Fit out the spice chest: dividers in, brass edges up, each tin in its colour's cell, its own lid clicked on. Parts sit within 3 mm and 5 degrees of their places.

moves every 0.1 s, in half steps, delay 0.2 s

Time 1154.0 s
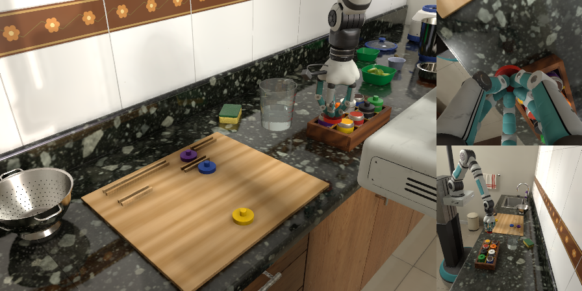C530 R582617502499600500558501582009t500488646i512496646m508511647r492511646l489497646e594473443

R571498575t500514492i486506491m488482487r510487491l516505490
R558500559t500512493i488505492m489484488r508489492l514505491
R539504538
R521506521
R508502507
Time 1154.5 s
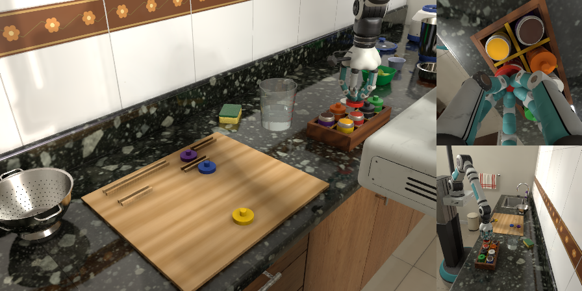C530 R601617522499600500558501582010t500488646i513496646m508512647r492511646l489497646e602481451

Ri488505493l514504491
hold
hold
hold
hold
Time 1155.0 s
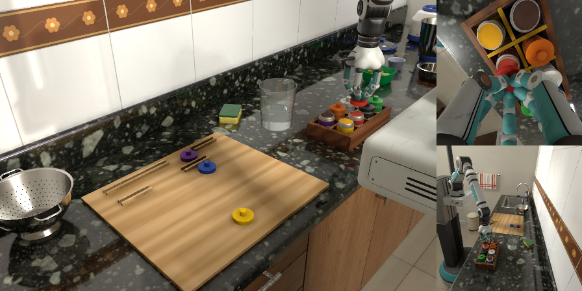C530 R603618525500600500558500582010t500488646i513496646m508512647r492511646l489497646e603483452

R498498497
R497498495
Rt500513492
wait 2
R502514495
R502528495
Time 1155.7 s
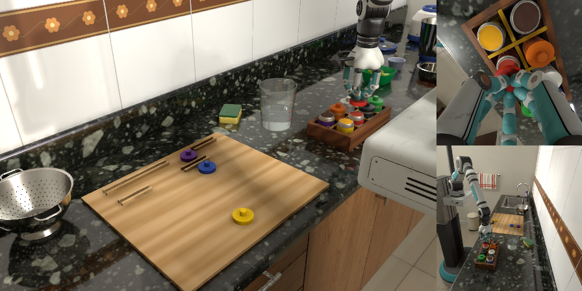C530 R603618524500600500558500582010t500488646i513496646m508512647r492511646l489497646e603483452

R502536495
R501536497
R501528497
R501516497m488483487l513505492
R500512496
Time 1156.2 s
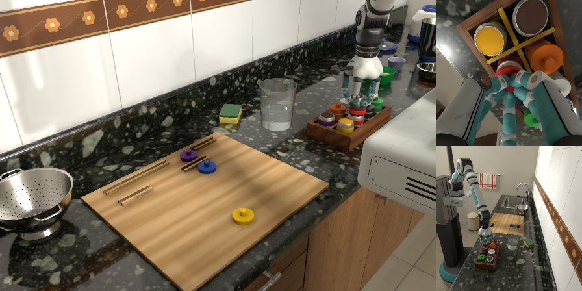C530 R603626524500600500558500582010t500488646i513496646m508512647r492511646l489497646e603487455

R501512497
R501512497t499514491i488506492m487482486r509488491l515505491
R501516497t499516490i486506491m486481484r511486490l517506489
R501520497t499517489i484507489m485479482r512485488l519506487
R501522497t500516491i480506486m486480484r513482486l521506485
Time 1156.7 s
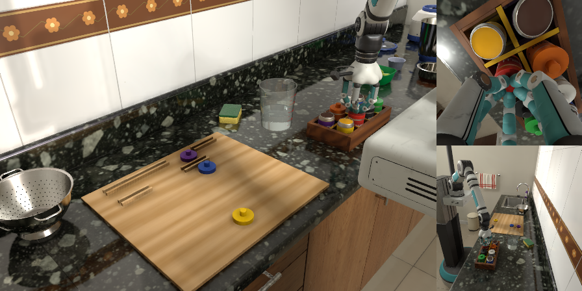C530 R603629524500600501558500582010t500489646i513496646m508512647r492511646l489497646e603489457

R501526497
R501530497
hold
hold
R501516497
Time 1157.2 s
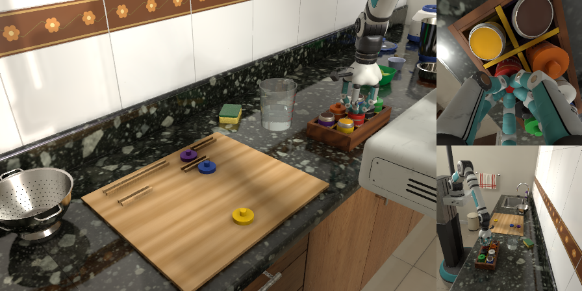C530 R603629524500600501558499582009t500489646i512496645m507511646r492510645l489496646e603490457

R501504497
R501498497
R502496499
R502496499
R501496497t500511494i486505492m490485490r509488491l515505491
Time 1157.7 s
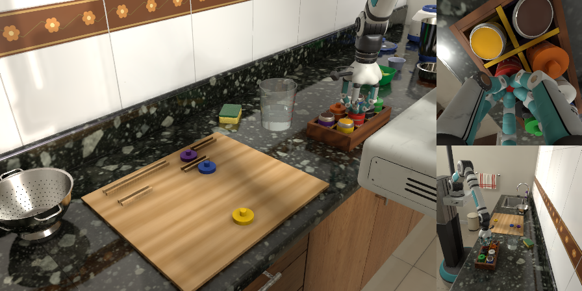C530 R603629524500600500558500582009t500489646i512496645m508511646r492511646l489496646e603489457

hold
Ri486505491
Rt500510494i487504492m491486491r508489492l513504492
R501500497t500508496i490503494m492489493r506492495l510503494
R501502497t500506497i493503496m494491495r504494496l508502496
R501504497i494502497m495492496r503495497l507502497
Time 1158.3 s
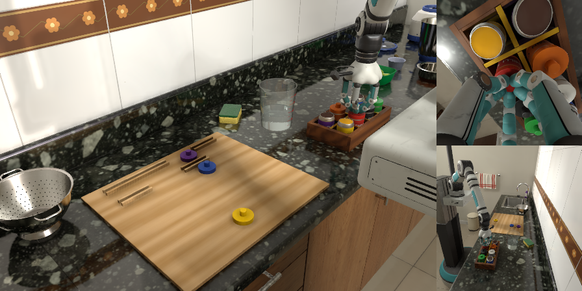C530 R603629524500600500558500582010t500488647i513496646m508512647r492511646l488496646e603489457

Rt500505498
Ri495502497l507502496
R499506498m495493495
Rt500505497m495493496r503496497l506501496
Rt500504498i496501498m496494497r503496498l506501497
Rt500503498i497501498m497495497r502497498l504501498
Rt500501499i499500499m499498499r501499499l502500499
Rt500500501i501500500m501500500r500501500l500500501
R500506496t500499500m500501500l499500500
R500504496i501500500m501501500r500501500
R501494497t500499500i501500500r499501500l499500499
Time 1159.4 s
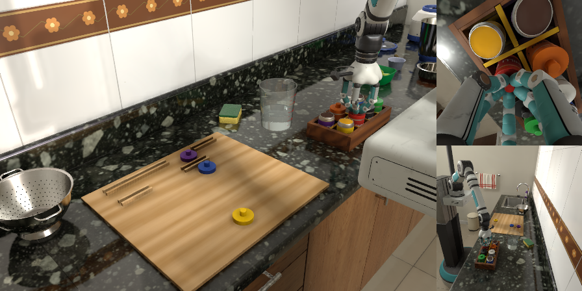C530 R603629524500600501558500582013t500486648i514495646m508513647r491512646l486496647e603489457

R498482497t500497500i503499500m502503500r498502500l497499500
R491470491t500492500i507498500m504505499r496505500l494498500
R481464483t500493499i506498500m503504499
R459470472i504499501m502502500
R437478460t500499500i501500501r500501500
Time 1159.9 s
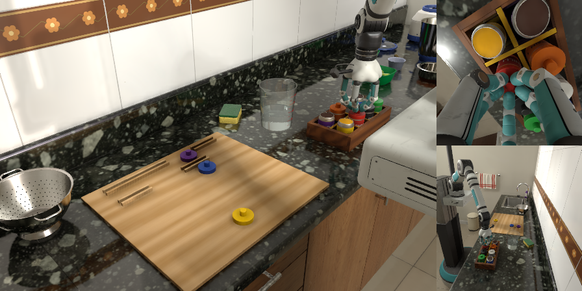C530 R602626524500600500558500582019t500483647i517494646m510515647r489515646l484495647e603487455

R412486453
R396490448
R388496446
R384498448
R383502453
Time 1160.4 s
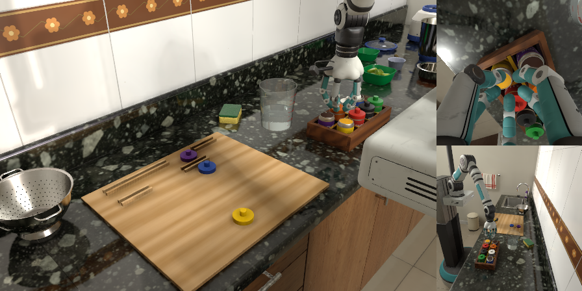C530 R583621513500600501558500582026t500479647i520494647m512517647r488518646l480494647e593479449

R380502457
R379504459
R379506464
R380508468
R379510471
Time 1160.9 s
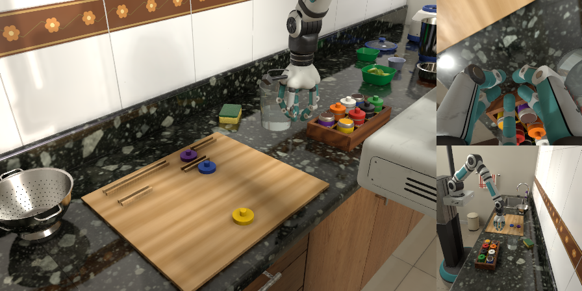C530 R546622500500600501558499582026t500479647i520494647m512517647r488517646l480494647e572479442

R377508477
R377510481
R377512484
R377512488
R380514493
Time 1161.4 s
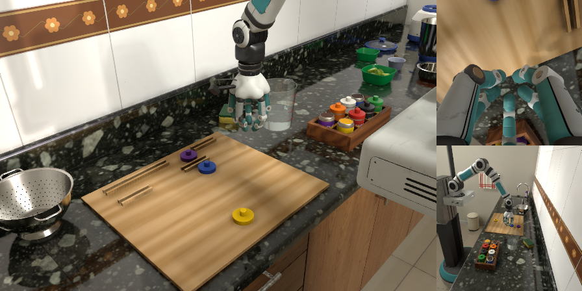C530 R515624494500600501558499582026t500479647i520494647m512517647r488517646l480494647e558486439

R385516495
R402516500
R424514503
R452512504
R476510502
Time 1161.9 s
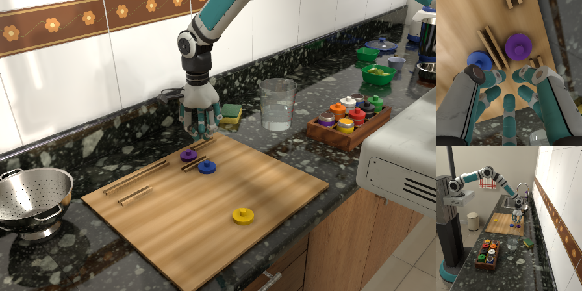C530 R482629492501600500558499582026t500479647i520494647m512517647r488517646l480494647e542503437

R492506502
hold
hold
hold
hold
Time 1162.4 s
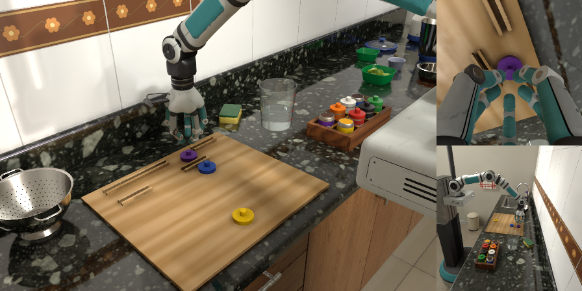C530 R475632492500600500558500582026t500479647i520494647m512517647r488517646l480494647e539510437

hold
R505498502
hold
R505498502
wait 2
R502512499
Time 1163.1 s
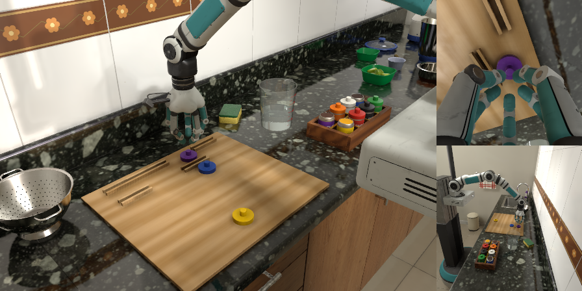C530 R475632493500600501558500582026t500479647i520494647m512517647r488517646l480494647e539510438

R502528499
R502538499
R500540500
R502532499
R502518499500500500500
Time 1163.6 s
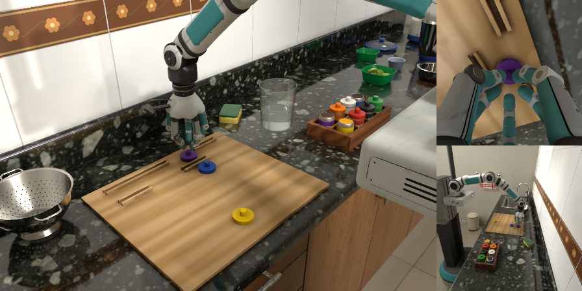C530 R475637493500600500558500582026t500479647i520494647m512517647r488517646l480494647e538514438

hold
R504500500
hold
hold
Rt500502500i498501500m499498500r500499501l502500500
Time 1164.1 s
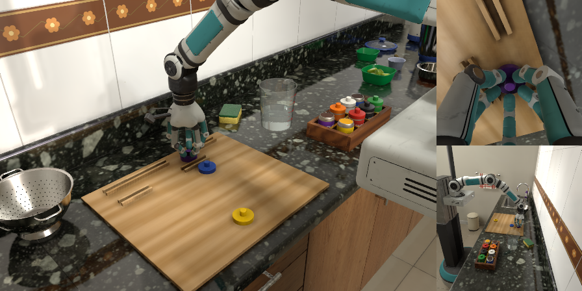C530 R475642493500600500558500582026t500479647i520494647m512517647r488517646l480494647e537518439

R502500499t500506500i495502500m497495500r502496501l505501500
hold
Rt500506500i494502500m497495500r504495500l506502500
Rt500506499i494502499m496495499r504495499l506502499
R503496501i494502499m496495499r504495499l506502499
R504488500i496501498m497496498r503496498l504501498
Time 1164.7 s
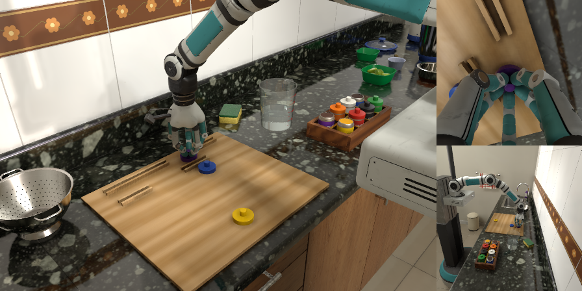C530 R475643492500600500558500582014t500486647i514496647m509512647r491513647l486495647e537518439

R504478500t500507496i490503494m494491493r506492494l509503494
R511468499t500511493i485505490m491486489r509487490l515505490
R521460497t500511493i485505490m491486489
R546458497m491486490r509488491
R571460497
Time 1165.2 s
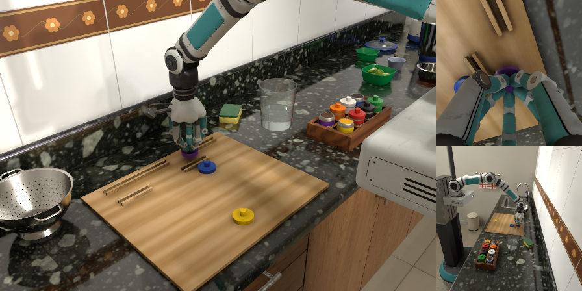C530 R476638492500600500558500582010t500487646i512496646m508511646r492511646l488496646e538515439

R594462501
R609466503
R617468509
R620470514t500512493i483505489m490485489r510487490l516506489
R621474520t500511494i485505491m491486491r509488491l514505491
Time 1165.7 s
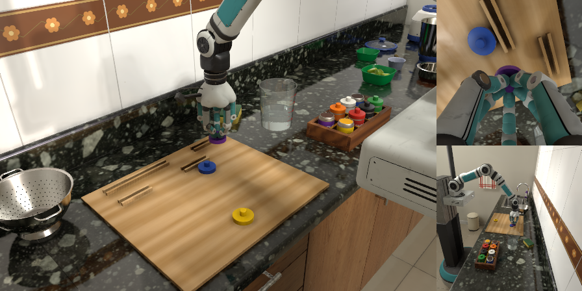C530 R502627493499600501558500582010t500487646i512496646m508511646r492511646l488496646e551492439

R620476523t500512493i483505489m490485489r510487490l516505490
R618478528t500514491i481506487m489483487r511485488l518506488
R617480534t500512493i483505489m490484489r510487490l516505490
R617480538499500498500t500511494i485505491m491486491r509488492l514505492
R615480542m491485490r509488491l515505491
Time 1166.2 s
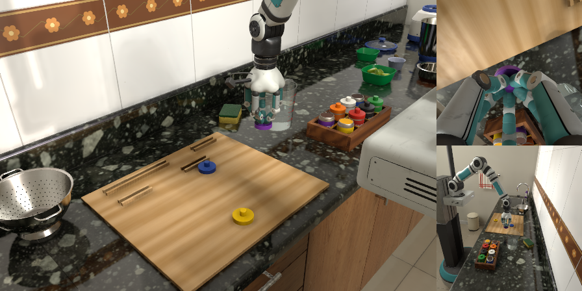C530 R535621500499600500558500582010t500488646i512496646m508511646r492511646l488496646e569481442

R612484545m491486490l514505491
R610486551
R605488554t500512493i483505489m490484489r510487490l516505490
R597490556t500511493i485505490m491486490r508488491l514504491
R581494551t500512493i483505489m490484489r510487490l516505490
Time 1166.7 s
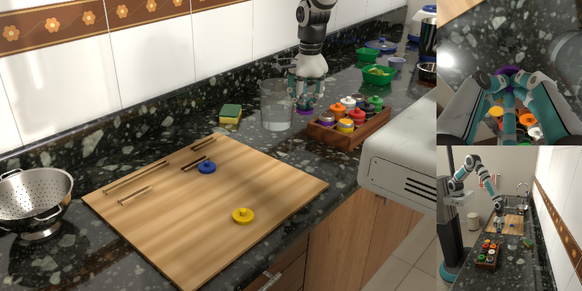C530 R566617514500600500558500582010t500487646i512496646m508511646r492511646l488496646e585479447

R563500540t500511494i485505491m491486490r508489492l514505491
R540504526
R521506513
R509502504l514504491
R502500499
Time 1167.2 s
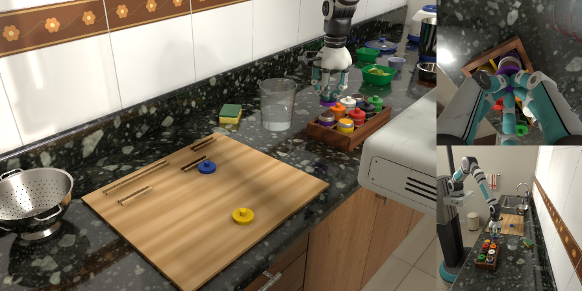C530 R581617524500600500558500582010t500487646i512496646m508511646r492511646l488496646e592483452

hold
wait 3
R500498496
R498498497
R498498497
hold
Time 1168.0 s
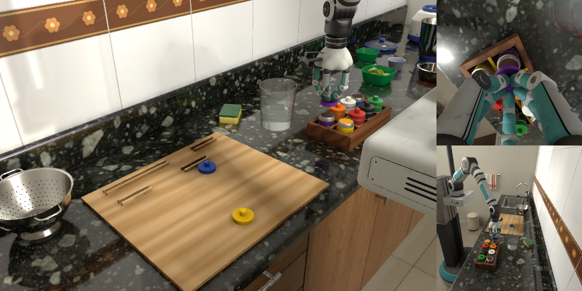C530 R581618524500600500558500582010t500487646i512496646m508511646r492511646l488496646e592483452

hold
hold
R501512497
R501530497
R501538497
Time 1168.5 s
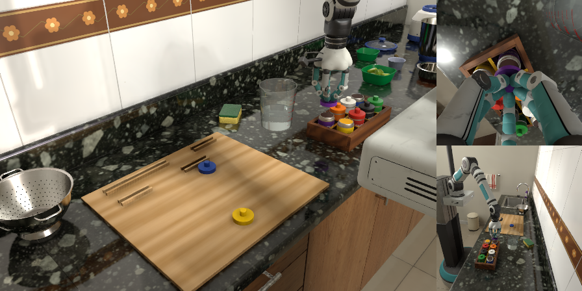C530 R580618524500600500558500582010t500487646i512496646m508511646r492511646l488496646e592483452

R501538497
R501528497
R501518497
R502512499
R502512499
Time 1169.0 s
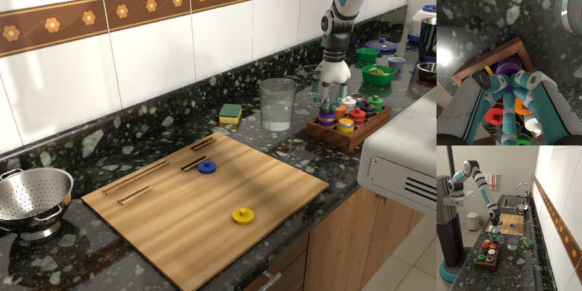C530 R580628523500600500558500582010t500487646i512496646m508511646r492511646l488496646e591489456

R501510497
R501514497t500513492i483506489m491484489r509487491l516505490
R501518497t500515491i481506487m489482487r511486489l518506489
R501522497t500515490i479507485m487482485r513483486l520507486
R501526497i479507486
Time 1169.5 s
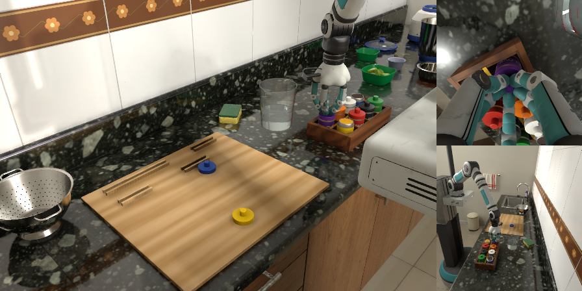C530 R580629524500600500558500582009t500488646i512496646m508510646r492510646l488496646e591490457

R501528497t500515491
hold
R503524496
R503512496
R501500497
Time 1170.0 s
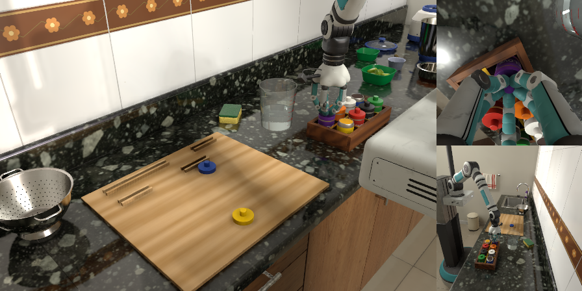C530 R580630524500600501558499582009t500488646i512496646m507510645r492510645l488496645e591491457

R501496497
R502492499
hold
Rt500511494i485505491m491487491r509488492l514505492
hold
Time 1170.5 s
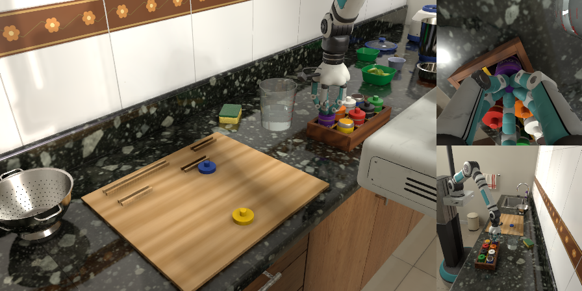C530 R580629524500600500558500582009t500487646i512496646m507510646r492510646l488496645e591490457

Rr509488491
R501498497t500510495i487504492m492488492r508489492l513505492
R501500497t500507496i490503494m494491494r506492494l510504494
R501502497t500506497i492503496m495493496r505494496l508503496
R501502497t500505497i494502496m496494496r504495496l506502496
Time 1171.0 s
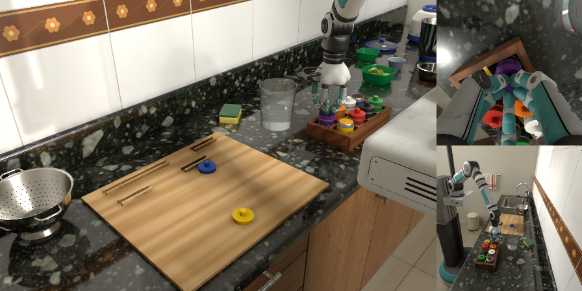C530 R581629524500600500558500582010t500487646i512496646m508511646r492511646l488496646e591490457

R501502497t500504498i495502497m496495497r503496497l505502497
Rt500503498m497496497
Ri496501498r503497498l504501498
hold
Rr503496498l505501498
Rt500503499m498496498r502497498l504501498
R501502497t500501500i499500500m499499500r501499500l501500500
R501504497t500499500i501500500m500501500r500501500l499500500
hold
R499502498t500499500i501500500m501501500r499501500
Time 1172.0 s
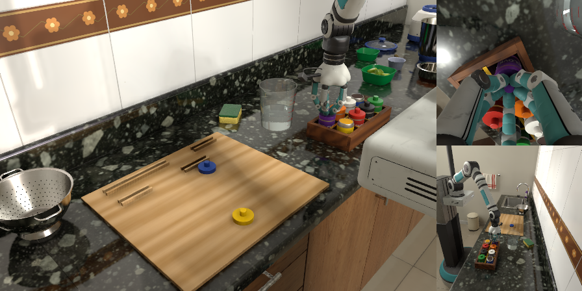C530 R581629524500600500558500582012t500486647i513496646m508512646r491511646l487495646e591490457

R499492498t500499500i501500500m501501500l499500500
R500480496t500496500i503499500m502503500r498503500l497499500
R496468489t500494500i505498500m503504500r497504500l495498500
R487462477i505498500
R471468456
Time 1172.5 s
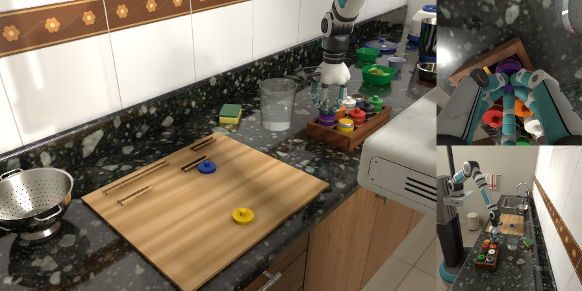C530 R580628524500600500558500582016t500484646i515495646m509513646r490513647l485495646e591489456

R455478436
R442486416m501500500
R432492403m501500500
R428496396
R428500394
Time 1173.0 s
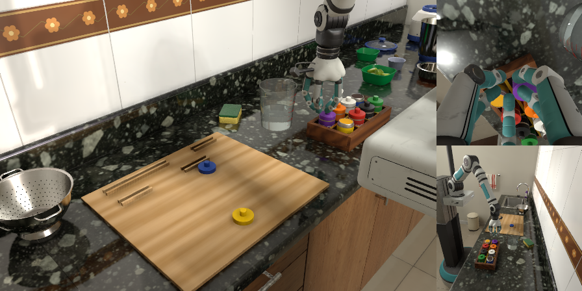C530 R569621507500600500558500582025t500479647i520494646m512517647r487517647l480493646e584477445

R428504394
R428506394
R429506393
R428508396
R428510396
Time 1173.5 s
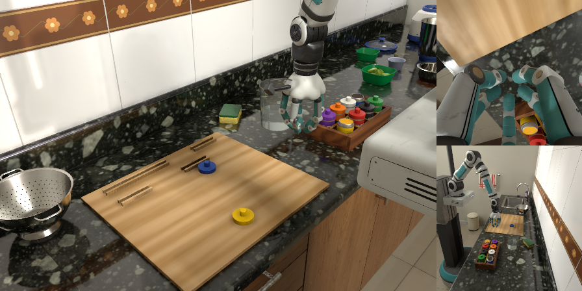C530 R548622478501600501558499582025t500479647i520494646m512517647r487517647l480493646e572470432

R428510396
R428512396
R428514396
R431516396
R432516403
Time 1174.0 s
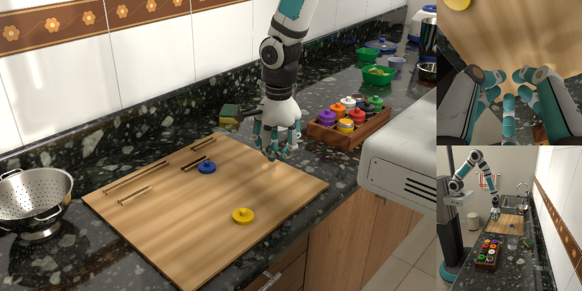C530 R528625449501600501558499582025t500479647i520494646m512517647r487517647l480493646e558470419

R443516417499500503500
R455516436
R471516459
R486514478
R495508491
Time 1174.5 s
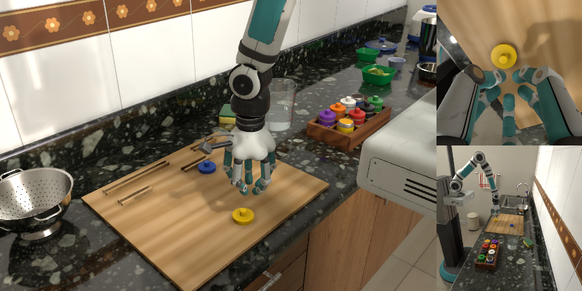C530 R513629427500600501558499582025t500479647i520494646m512517647r487517647l480493646e548473409

hold
hold
hold
hold
hold
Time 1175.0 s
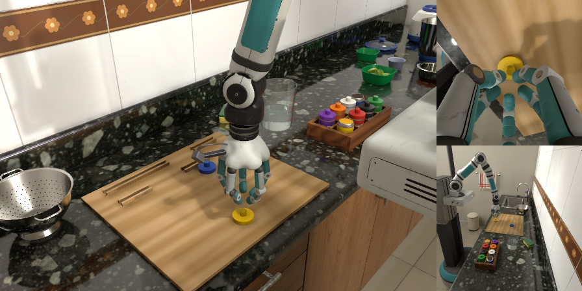C530 R511631424500600500558500582025t500479647i520494646m512517647r487517647l480493646e546474408

R504498503
hold
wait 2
R503514501
R503530501
R503540501
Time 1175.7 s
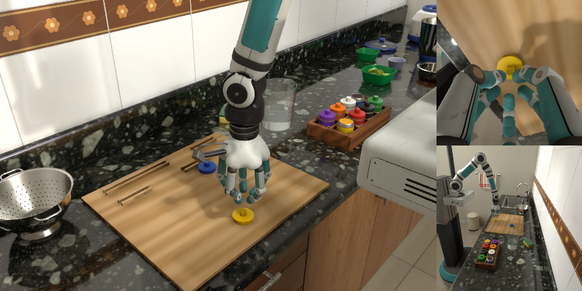C530 R511632425500600500558500582025t500479647i520494646m512517647r487517647l480493646e546474408

R500540500
R500530500
R503518501
R504508500
hold
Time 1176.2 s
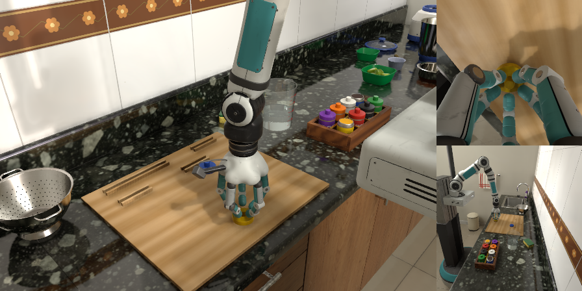C530 R510642425500600500558500582025t500479647i520494646m512517647r487517647l480493646e539482412

hold
Rt500502500i499500500m499499500r501499500l501501500
R503500501t500505500i496501500m497496500r503496500l504502500
hold
Rt500505500i496502500m497496500r503496500l505501500
R502498499t500505500i495502500m497496500r503496500l505501500
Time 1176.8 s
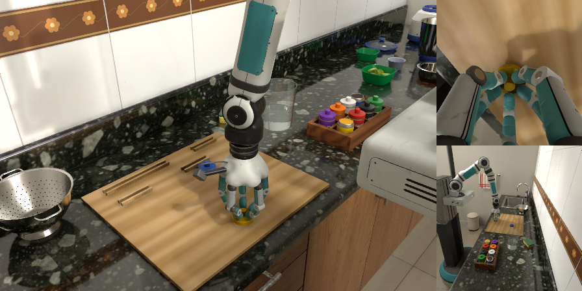C530 R510643425500600500558500582019t500483647i517494647m510514647r489514647l483495647e539483412

R502496499t500505500m497496500r503496500l505501500
R502488499t500501500i495501500m499499500r503496500l505502500
R505478502t500504498i495501497m496495497r504496497l504502497
R511466508t500510494i487504492m491488491r509489491l512504492
R519458517t500512493i485505490m490485489r510487489l514505490
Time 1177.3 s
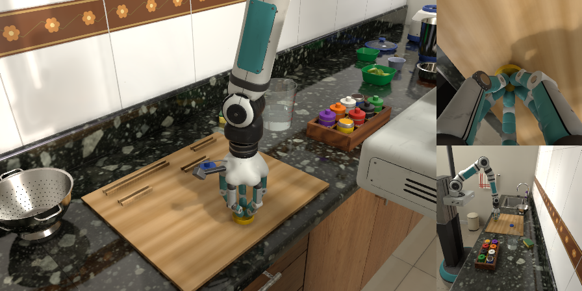C530 R510640425500600500558500582012t500486647i514495648m509512648r492511648l487496647e540481411

R534458536i485505490
R553462555
R570464573
R583468584
R586470589t500512493i485506490m490486489r510487490l515504491
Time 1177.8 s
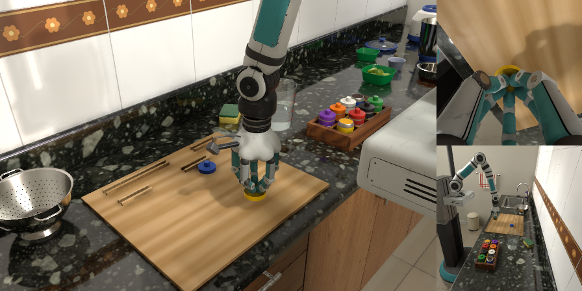C530 R522630437500600500558500582010t500487646i513496646m508511647r492510646l488496646e553472416

R587472591t500513492i483506488m488484488r511485488l517505489
R587476591t500515491i481507487m487482486r512483487l519506488
R588478593t500516490i480507486m487481485r513482485l519506486
R588480593
R588480593
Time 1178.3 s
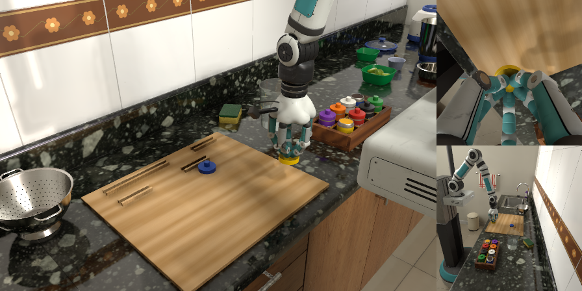C530 R543624459499600500558501582009t500488646i513496646m508511646r492510646l489496646e567468425

R588482593
R588482593
R588484593
R588486593
R587490591
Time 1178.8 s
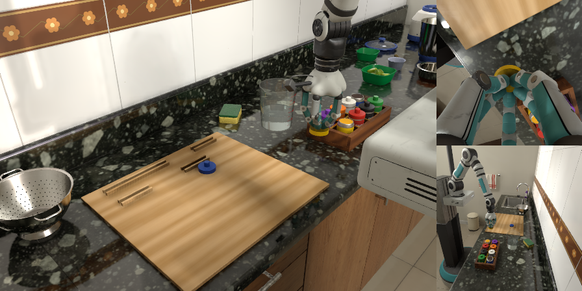C530 R569618488499600500558501582009t500488646i513496646m508511646r492510646l489496645e586469436

R582492587
R571494575t500513492i483506489m489484488r511485488l516505490
R555498559t500515491i481507487m488482486r512483487l518505489
R536504537t500513492i483506489m489484488r511485489l516504491
R520506519t500511494i486505492m491486491r509488491l513504493
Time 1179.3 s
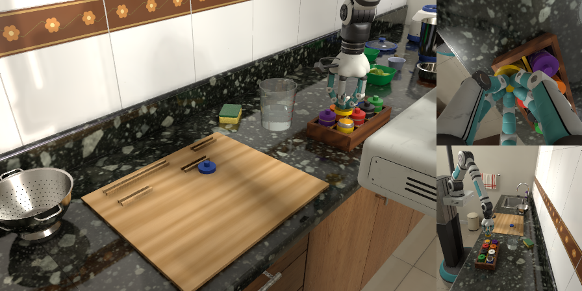C530 R588617508499600500558501582009t500488646i513496646m508511646r492510646l489496646e595474444

R508504507i486505491m491486490l513504492
hold
Rt500511493r509487491
hold
hold
hold
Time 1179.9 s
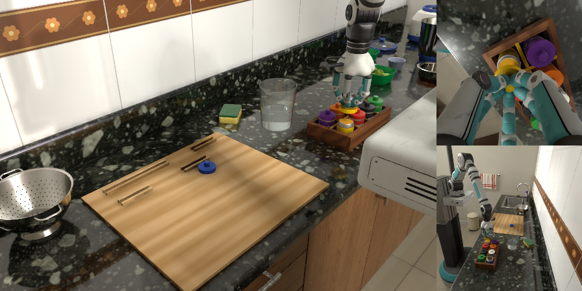C530 R592618513500600500558500582010t500487646i513496646m508511646r492510646l488496646e598477447

R499498498
R498498497
hold
hold
hold
R501512497
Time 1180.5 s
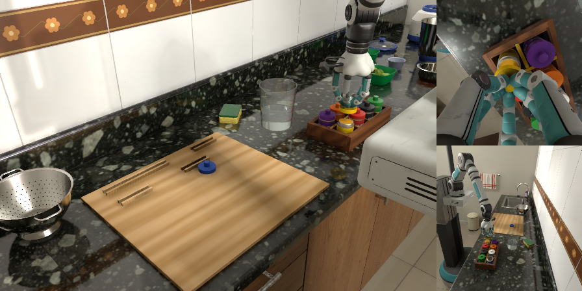C530 R592618513500600500558500582010t500487646i513496646m508511646r492510646l488496646e598477447

R501528497
R501536497
R501536497
R501528497
R501518497
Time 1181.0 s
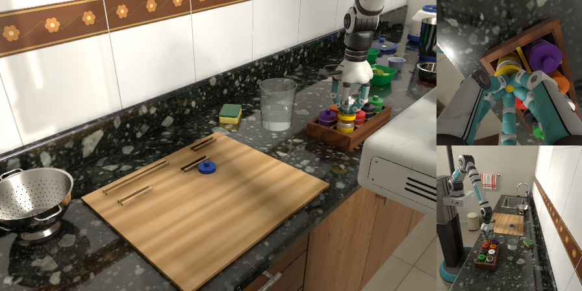C530 R592625512500600500558500582010t500487646i513496646m508511646r492510646l488496646e597481451

R501512497
R501512497
R501510497
R501514497t500513493i484506490m490485489r510486489l515504491
R501518497t500514491i482507488m489483487r512484487l517505489
